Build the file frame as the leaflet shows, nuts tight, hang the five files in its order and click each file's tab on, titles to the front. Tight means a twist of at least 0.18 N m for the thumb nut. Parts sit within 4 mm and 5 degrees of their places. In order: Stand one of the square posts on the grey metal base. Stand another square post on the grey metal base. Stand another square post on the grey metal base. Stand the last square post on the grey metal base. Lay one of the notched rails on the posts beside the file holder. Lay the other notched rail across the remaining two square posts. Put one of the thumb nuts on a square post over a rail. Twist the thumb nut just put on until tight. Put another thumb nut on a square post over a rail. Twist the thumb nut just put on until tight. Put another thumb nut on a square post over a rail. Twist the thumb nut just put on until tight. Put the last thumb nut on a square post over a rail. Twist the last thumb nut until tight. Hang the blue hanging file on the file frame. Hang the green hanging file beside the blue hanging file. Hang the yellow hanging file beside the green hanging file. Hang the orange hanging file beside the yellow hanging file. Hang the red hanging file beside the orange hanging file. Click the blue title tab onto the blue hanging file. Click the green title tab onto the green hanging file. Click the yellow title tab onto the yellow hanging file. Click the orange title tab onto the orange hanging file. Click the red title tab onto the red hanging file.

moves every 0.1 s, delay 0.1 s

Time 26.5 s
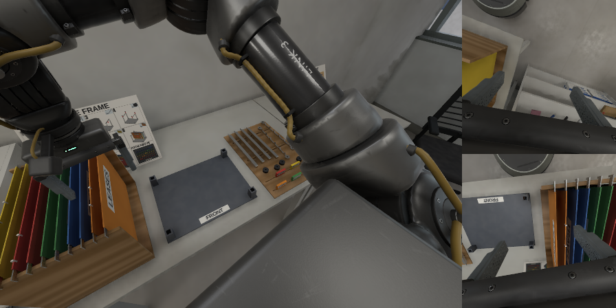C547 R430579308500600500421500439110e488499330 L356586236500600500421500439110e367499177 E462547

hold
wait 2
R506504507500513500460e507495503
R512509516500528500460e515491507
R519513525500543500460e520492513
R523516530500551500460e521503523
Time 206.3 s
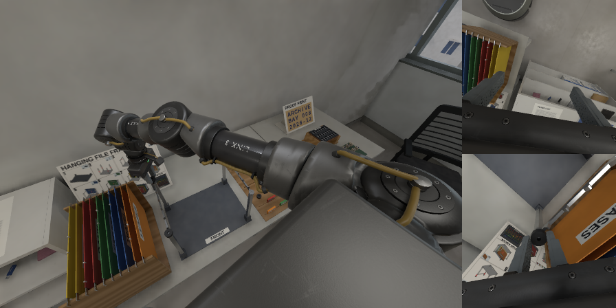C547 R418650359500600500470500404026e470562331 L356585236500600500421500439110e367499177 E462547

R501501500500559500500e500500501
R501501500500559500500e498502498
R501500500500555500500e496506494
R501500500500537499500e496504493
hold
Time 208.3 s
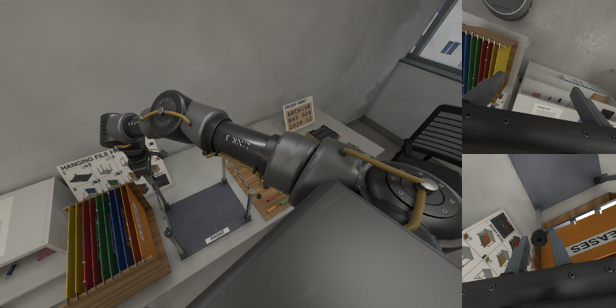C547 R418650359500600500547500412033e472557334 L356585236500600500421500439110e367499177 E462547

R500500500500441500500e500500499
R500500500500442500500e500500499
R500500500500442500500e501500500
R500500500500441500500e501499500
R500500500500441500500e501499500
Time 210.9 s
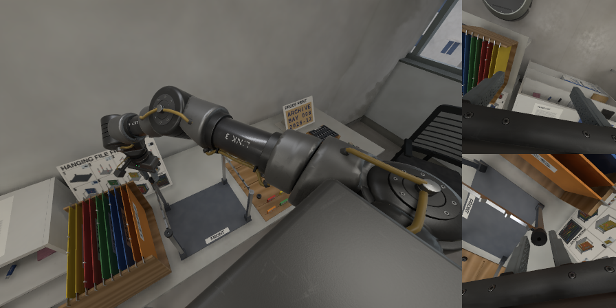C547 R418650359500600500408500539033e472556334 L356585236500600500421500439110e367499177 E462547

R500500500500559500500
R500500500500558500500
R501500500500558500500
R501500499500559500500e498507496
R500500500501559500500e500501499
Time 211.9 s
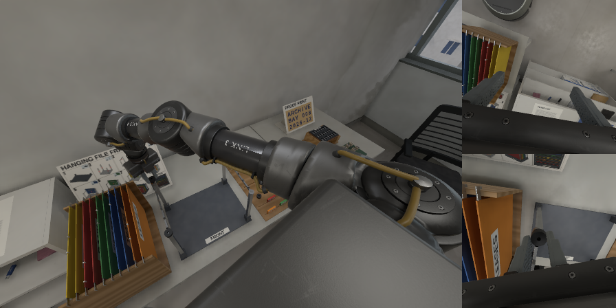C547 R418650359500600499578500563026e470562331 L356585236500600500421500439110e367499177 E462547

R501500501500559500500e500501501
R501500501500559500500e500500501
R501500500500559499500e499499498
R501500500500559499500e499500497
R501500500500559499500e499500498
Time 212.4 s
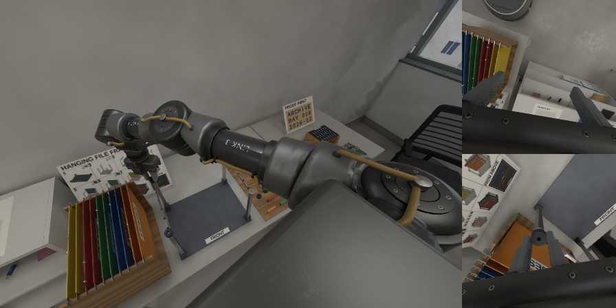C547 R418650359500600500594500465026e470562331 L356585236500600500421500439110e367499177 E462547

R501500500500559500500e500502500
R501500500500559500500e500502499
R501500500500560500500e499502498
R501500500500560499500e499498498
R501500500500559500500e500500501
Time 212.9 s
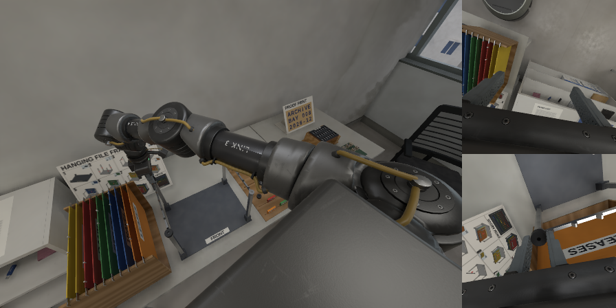C547 R418650359500600500518500402025e470562331 L356585236500600500421500439110e367499177 E462547

R501500500500559500500e500500502
R501500500500559500500e501500501
R501500500500559500500e500500501
R500500500500559500500e498502497
R500500500500556500500
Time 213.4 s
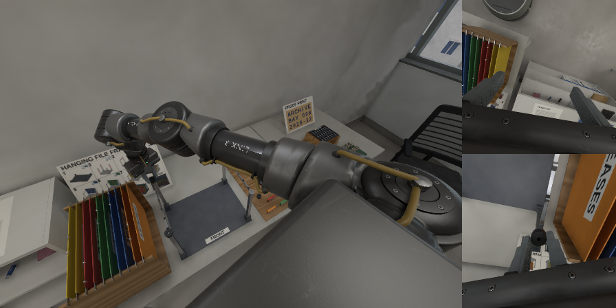C547 R418650359500600500425500434025e470563331 L356585236500600500421500439110e367499177 E462547

R500500499500537500500
hold
hold
R501500500500500500500
hold
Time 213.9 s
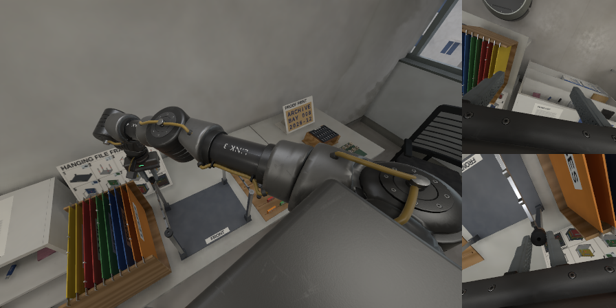C547 R418650359500600500404500471025e469564329 L356585236500600500421500439110e367499177 E462547

hold
R500500500500477500514
R500500500500454500508
R501500500500443500500
R501500500500441500500
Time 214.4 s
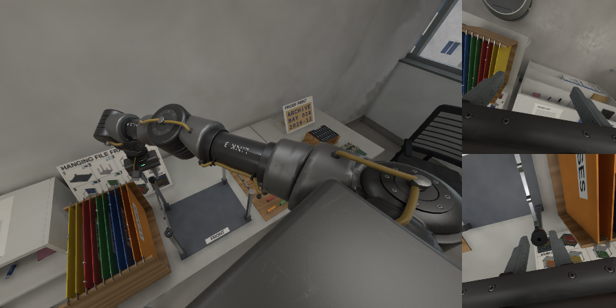C547 R418650359500600500423500436033e471561332 L356585236500600500421500439110e367499177 E462547

R500500500500442500500e503485507
R500500500500441500500
R501499500500442500500e501493504
R501500500500443500500e500501501
R500500500500443500500e500502499
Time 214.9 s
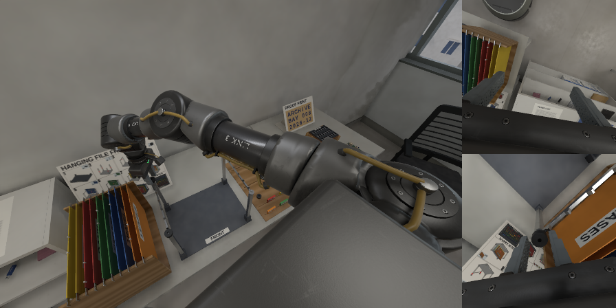C547 R418650359500600500525500403033e472557334 L356585236500600500421500439110e367499177 E462547

R500500501500442500500e499500499
R500500500500441500500e500500500
R500499500500441500500e501501499
R500499500500442500500e501501499
R500499500500441500500e500498500
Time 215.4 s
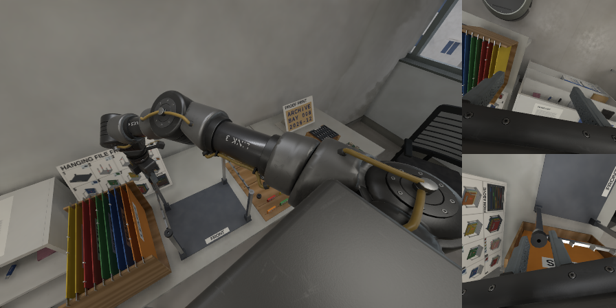C547 R418650359500600500592500461033e471557334 L356585236500600500421500439110e367499177 E462547

R500501500500441500500e500498500
R500500500500442500500e501499500
R501500500500441500500e501501501
R501500500500442500500e501501501
R500500500500441500500e499499500
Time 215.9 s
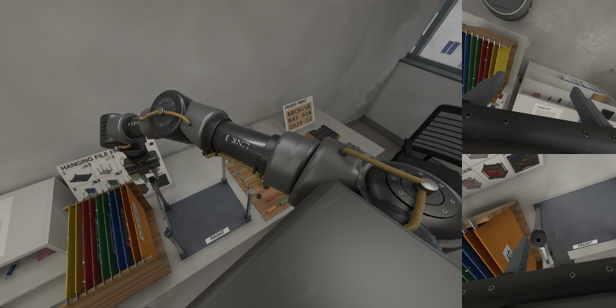C547 R418650359500600500581500559033e472557334 L356585236500600500421500439110e367499177 E462547

R500500500500442500500e500499500
R500499500500442500500e500500500
R501500500500442500500e500503501
R500500500499442500500
R500500500499441500500e500499500
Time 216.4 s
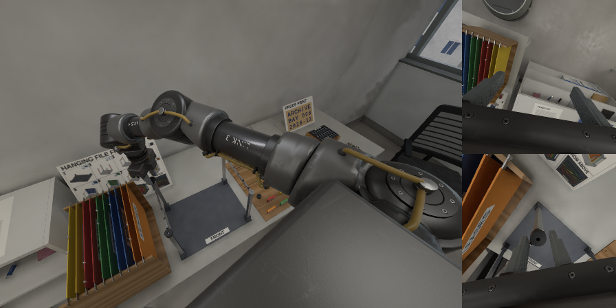C547 R418650359500600500492500600033e472557334 L356585236500600500421500439110e367499177 E462547

R500499500500441500500e500501500
R500500500500442500500
R500500500500441500500
R501500500500445500500
R501500500500465500500
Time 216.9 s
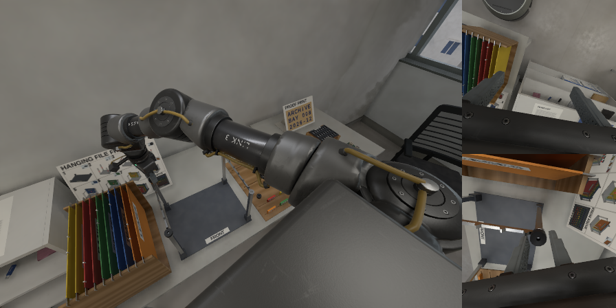C547 R418650359500600500411500545033e472554334 L356585236500600500421500439110e367499177 E462547

R501499501500485500500
hold
R500500500
hold
R500500499500513500481
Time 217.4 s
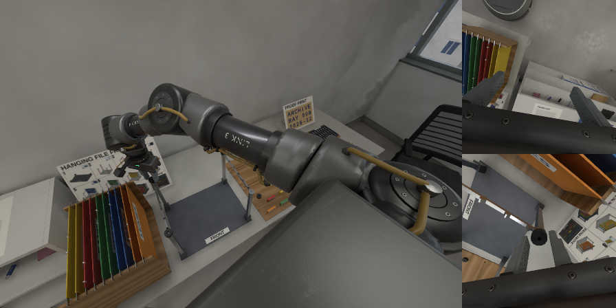C547 R418650359500600500403500524033e472553334 L356585236500600500421500439110e367499177 E462547

R500500500500534500500
R500500500500551500500e500515497
R500500500500558500500
R500500500500558500500
R500500500500558500500
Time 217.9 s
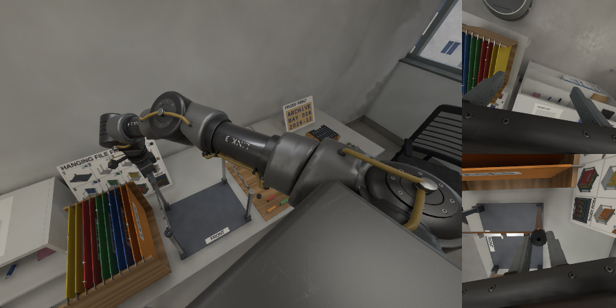C547 R418650359500600500450500586026e471558333 L356585236500600500421500439110e367499177 E462547

R501500500500558500500
R501500500501557500500e498508495
R501500500501557500500e499504498
R500500500500558500500e499501499
R500500501500558500500e499500499
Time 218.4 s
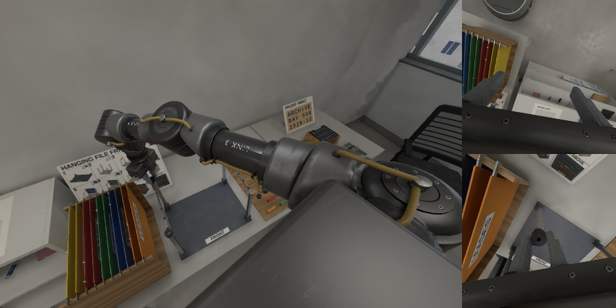C547 R418650359500600499547501588026e470562331 L356585236500600500421500439110e367499177 E462547

R500500501501558500500e500499501
R500500501501557500500e500501500
R500500501501559500500e499501500
R501500500500558499500e499500497
R501500500500558499500e499499498
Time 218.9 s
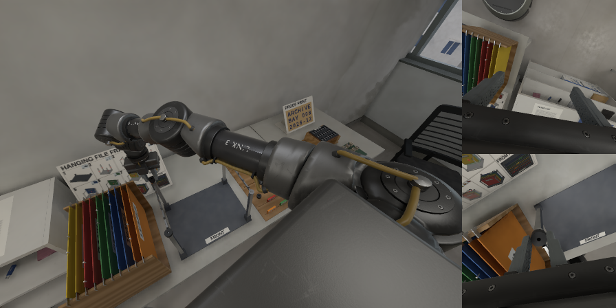C547 R418650359500600500600500496026e470562331 L356585236500600500421500439110e367499177 E462547

R501500500500558499500e499499498
R501500500500558499500e499500498
R501500500500558500500e499502499
R502500500500558500500e500502500
R502500500500558500500e500500501
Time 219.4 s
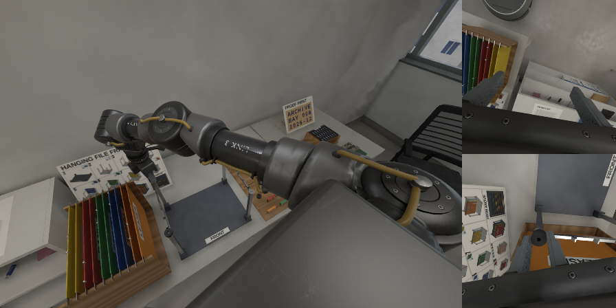C547 R418650359499600500559500419026e470563331 L356585236500600500421500439110e367499177 E462547

R501500500500558499500e499498498
R501500500500557499500e499499498
R500500500500558500500e500500500
R501500500500558500500e501500501
R501500500500559500500e500500500
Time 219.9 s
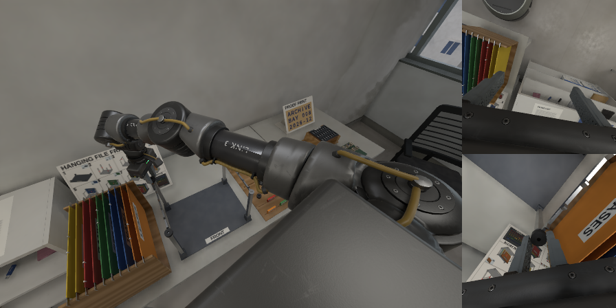C547 R418650359500600500463500407026e470562331 L356585236500600500421500439110e367499177 E462547

R501500500500559500500e500501499
R500500500500558500500
R500500500500545500500e496506492
R500500500500524500500
R501500500
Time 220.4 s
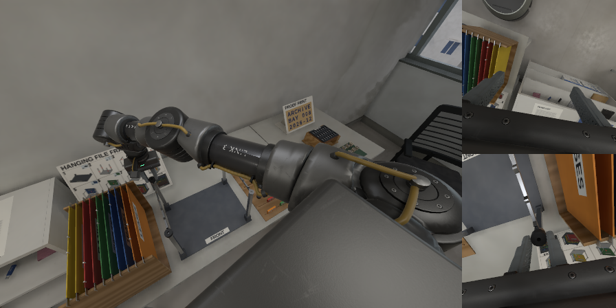C547 R418650359500600500406500465026e469564329 L356585236500600500421500439110e367499177 E462547

hold
R501500500500500500500
R500500500500496500515
R500500500500478500508
R500500500500457500500
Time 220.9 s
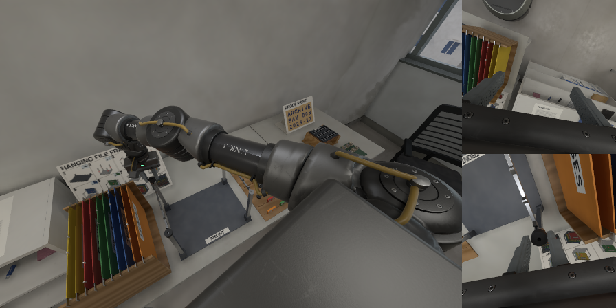C547 R418650359500600500411500454041e469563330 L356585236500600500421500439110e367499177 E462547

R501500500500445500500
R501500500500441500500
R501499500500441500500
R501500500500442500500
R500500500500443500500e501496501
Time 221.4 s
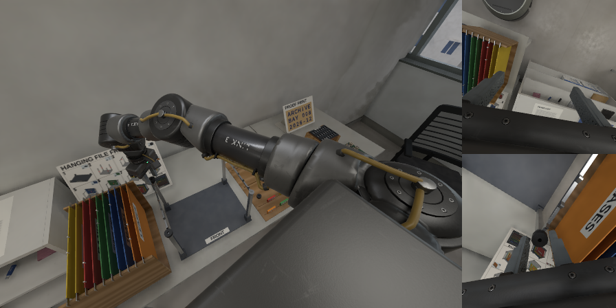C547 R418650359500600500500500400034e471557334 L356585236500600500421500439110e367499177 E462547

R500500500500442500500e500500500
R500500500500442500500e500501500
R500500501500442500500e501499500
R500500500500442500500e500500500
R500499500500442500500e499500500
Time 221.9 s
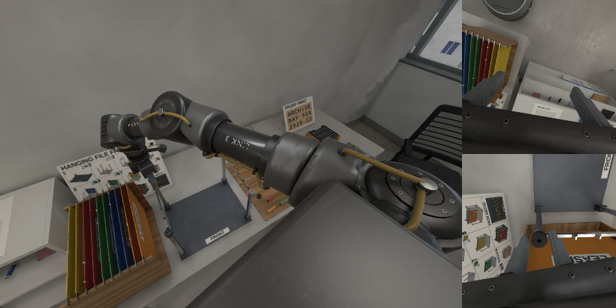C547 R418650359500600500579500439034e471557334 L356585236500600500421500439110e367499177 E462547

R500499500500442500500e501499500
R500500500500442500500e500500500
R500500500500441500500e500501500
R501500500500441500500e501502501
R501500500500442500500
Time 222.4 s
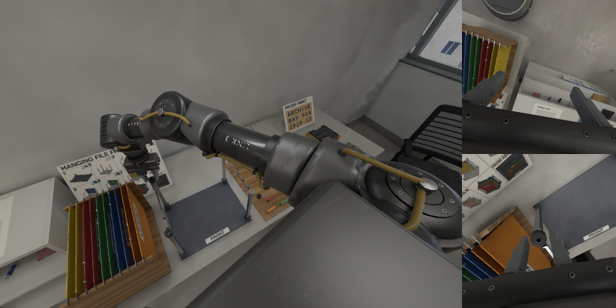C547 R418650359500600500593500536034e472557334 L356585236500600500421500439110e367499177 E462547

R500500500500442500500e500499501
R500499500500442500500e500501500
R500500500499442500500e500502499
R500500500499442500500e501500499
R500500500500441500500e500500500
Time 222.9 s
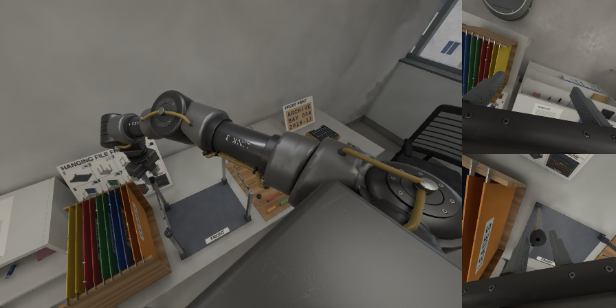C547 R418650359500600500519500598034e472557334 L356585236500600500421500439110e367499177 E462547

R500500500500442500500e500500499
R501500501500442500500e500501500
R500500500500442500500e500501499
R500500500500442500500
R500499500500442500500
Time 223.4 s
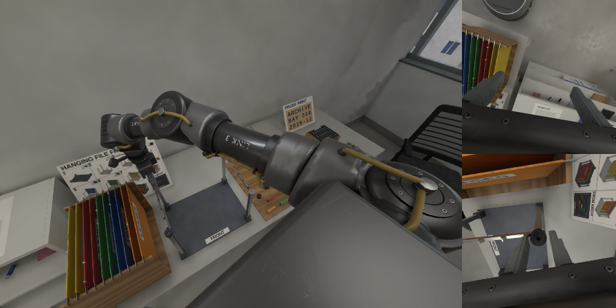C547 R418650359500600500420500559034e471556334 L356585236500600500421500439110e367499177 E462547

R501499500500446500500e501490503
R501500499500465500500
hold
R500500500500498500500
hold
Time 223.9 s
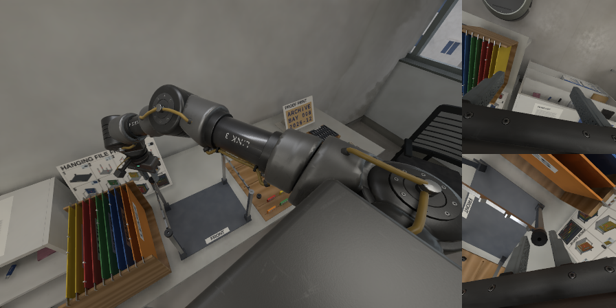C547 R418650359500600500402500522034e472554334 L356585236500600500421500439110e367499177 E462547

hold
R501500500500522500481
R501499500500543500500
R500500501500555500500
R500500501500555500500
R500500500500556500500
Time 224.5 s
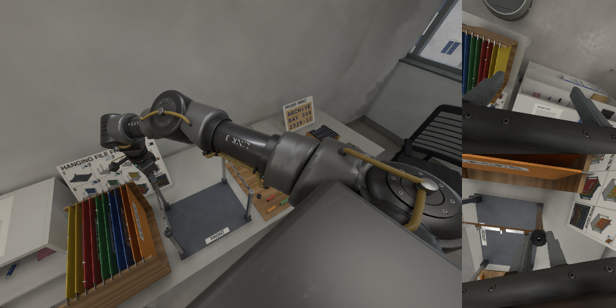C547 R418650359500600500438500578024e471558333 L356585236500600500421500439110e367499177 E462547

R500500500500555500500
R500500500500556500500
R500500500500556500500e499505496
R500500500501556500500
R501500500501555500500e501499502
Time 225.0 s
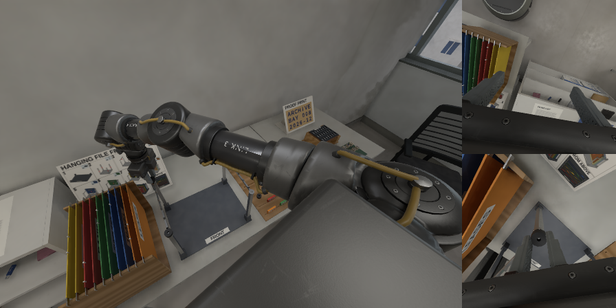C547 R418650359500600500529500596024e470562331 L356585236500600500421500439110e367499177 E462547

R501500500500556500500e501499502
R501500501500556500500e501499501
R500500500501556500500e499501499
R500500500501556500500e500501500
R501500500500556500500e500500501
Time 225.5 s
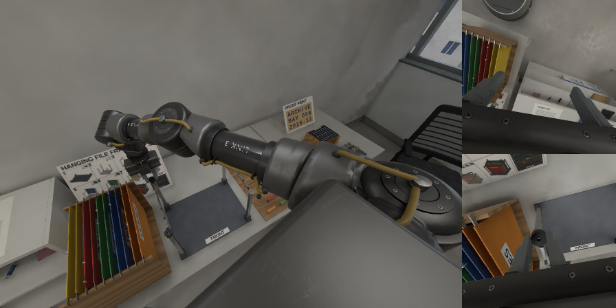C547 R418650359500600500596500529024e470563331 L356585236500600500421500439110e367499177 E462547

R501500501500556500500e500500500
R501500500500555499500e499499498
R500500500500556499500e499499497
R501500500500556499500e499500498
R501500500500557500500e499502499
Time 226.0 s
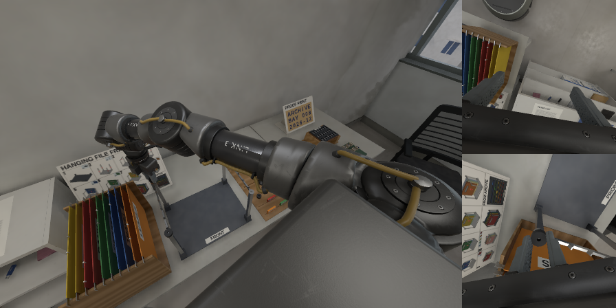C547 R418650359500600500577500436024e470562331 L356585236500600500421500439110e367499177 E462547

R501500500500555500500e500501500
R501500500500555500500e500500500
R501500500500548500500e500500501
R501500500500538500500e500500501
R501500500500527500500e500499502
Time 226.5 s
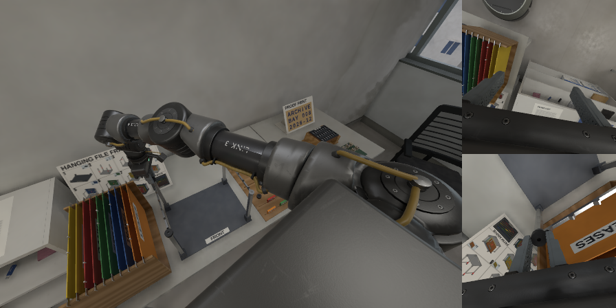C547 R418650359500600500503500400024e470563331 L356585236500600500421500439110e367499177 E462547

R501500500500518500500
R500500500500499500500
hold
hold
hold
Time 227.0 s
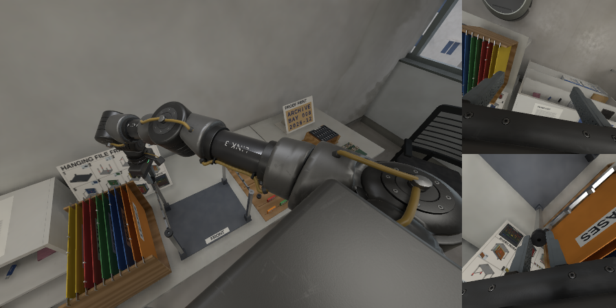C547 R418650359500600500495500400024e470562331 L356585236500600500421500439110e367499177 E462547

hold
R501500500500499500514
R501500500500499500512
hold
hold
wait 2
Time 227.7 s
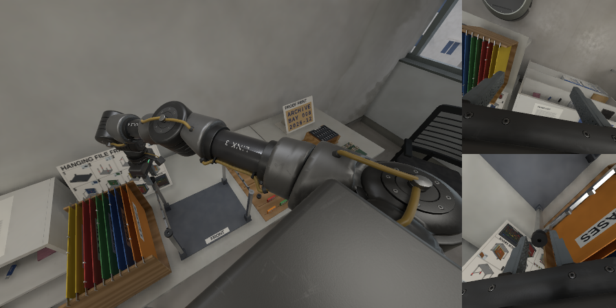C547 R418650359500600500495500400036e470562331 L356585236500600500421500439110e367499177 E462547

R502486500
R507473501500498500500
R523470505500494500500
R541477507500489500500
R553486509500486500500e557476554
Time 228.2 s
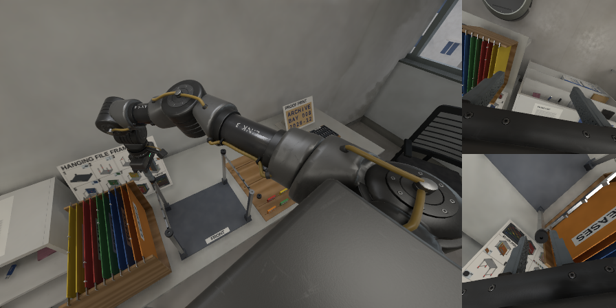C547 R426640361500600501503501400036e483553347 L356585236500600500421500439110e367499177 E462547

R558495509499485500500e557480544
R560500507499485500500
R558500507499485500500
R558500507499485499500
R559501508499484499500
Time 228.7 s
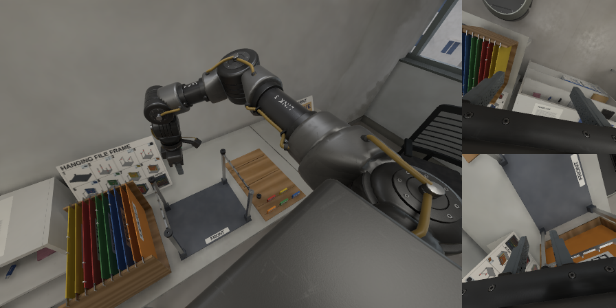C547 R455638364499600501530501404036e512546365 L356585236500600500421500439110e367499177 E462547

R559501508499484500500e552493516
R560501509499484500500
R559500508500485499500
R559500508500485499500
R559500508500485499500
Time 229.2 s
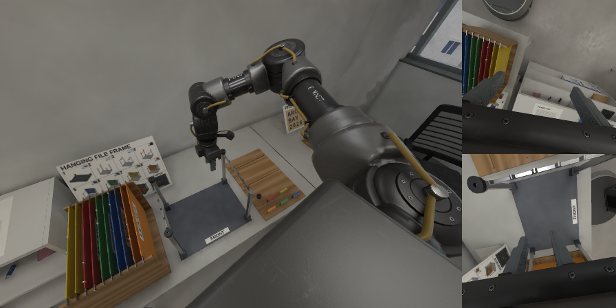C547 R484639368500600501554501416036e539543371 L356585236500600500421500439110e367499177 E462547

R558500508499485500500
R557500508500485500500
R558501508500484500500
R558503508500484499500
R557507508500483499500
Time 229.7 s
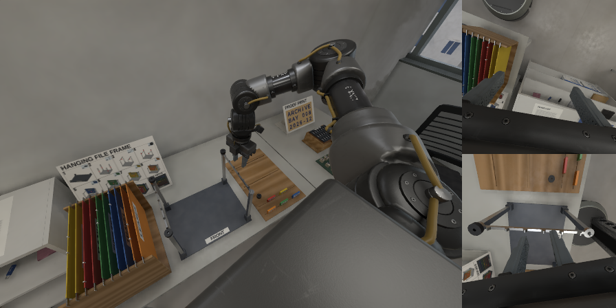C547 R514639373499600500575501434036e568543369 L356585236500600500421500439110e367499177 E462547

R553516507500482500500
R548526507500480500500
R538539506500480500500
R528549504500480500500
R514554503500482500500
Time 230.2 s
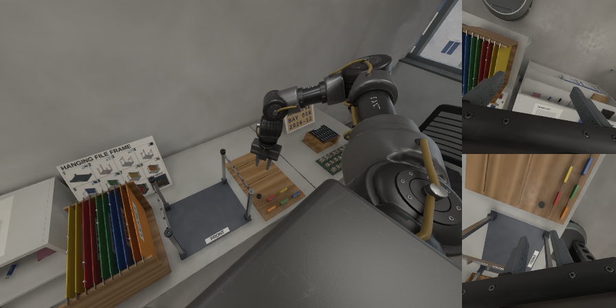C547 R536657376499600500594500466036e585552363 L356585236500600500421500439110e366499177 E462547

R506557502500483499500e491532502
R501557500501484500500e484535503
R500558499501484500500e481533503
R499557500501484501500e477531503
R499558500500485501500e477537500
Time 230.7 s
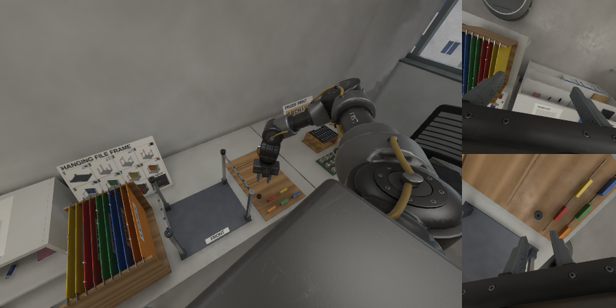C547 R538684376500600500600500491036e577568365 L356585236500600500421500439110e367499177 E462547

R499553500500488501500e482538496
R499548499500492500500
R499539500501495500500
R499531499
R499518499
